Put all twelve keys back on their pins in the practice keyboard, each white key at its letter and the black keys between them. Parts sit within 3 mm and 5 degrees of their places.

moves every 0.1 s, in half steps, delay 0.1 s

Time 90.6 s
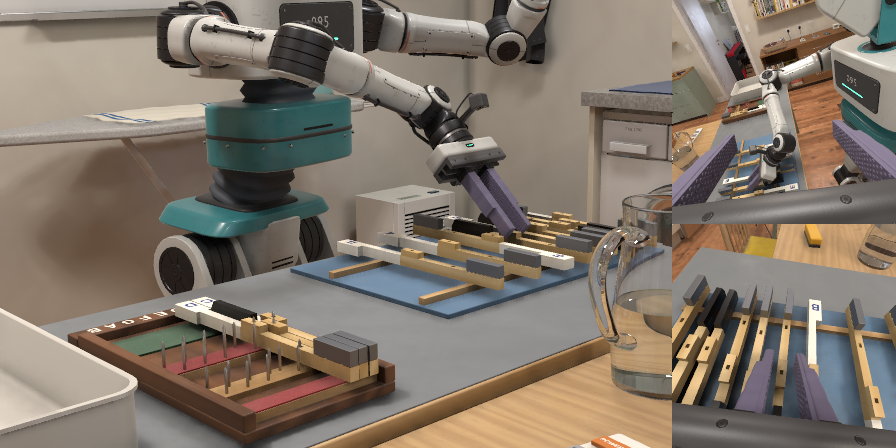C513 R575594656547568444423500436014e491522646 L575490736431538438438513577128e593526809

hold
hold
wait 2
R502488499
R499472498
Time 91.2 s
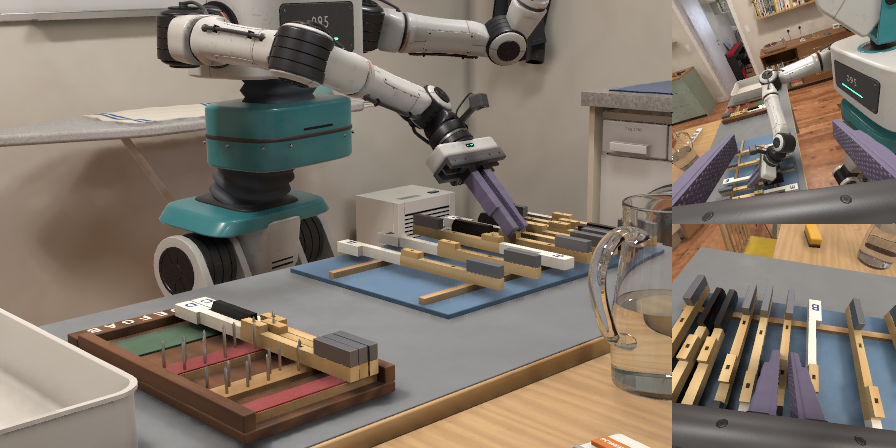C513 R575592655547568444423500436012e491522646 L576490736431538438438513577128e593526809

R499448496
R493434492e487458488 Le500500500
R476438468e467456473
R459454442e440466455
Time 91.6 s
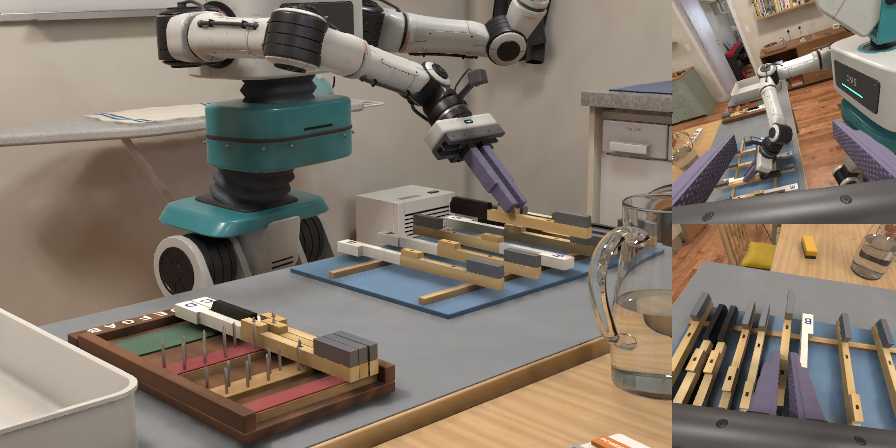C513 R572581652547568444423500436012e487514642 L576490736431538438438513577128e593526809

R446474424e423478449
R439488415e415486451
R435494412e406490455
R435500410e401496460
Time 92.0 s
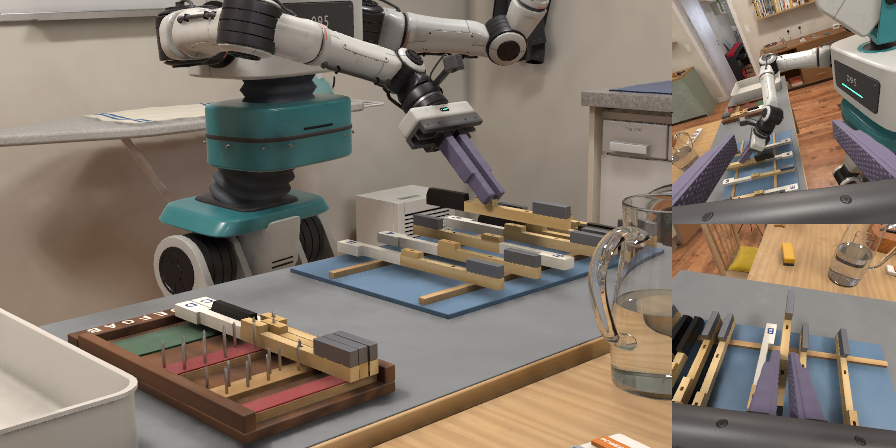C513 R559577635547568444423500436012e467510631 L575490736431538438438513577128e593526809

R435500410e400496469
R435500412e401496477
R435500412e401502484
R435498412e401502490
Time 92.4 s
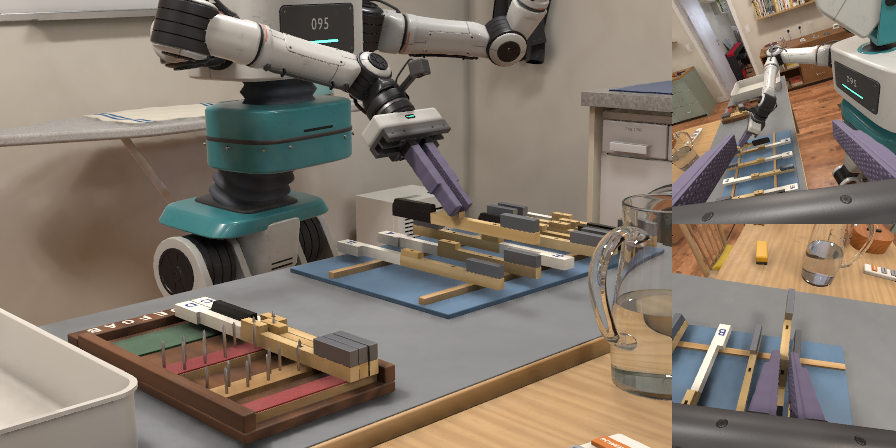C513 R544577615547568444423500436012e445510626 L576490736431538438438513577128e593526809

R434502413e408504498
R435500412498500501500e410502504
R437498412
R435498410
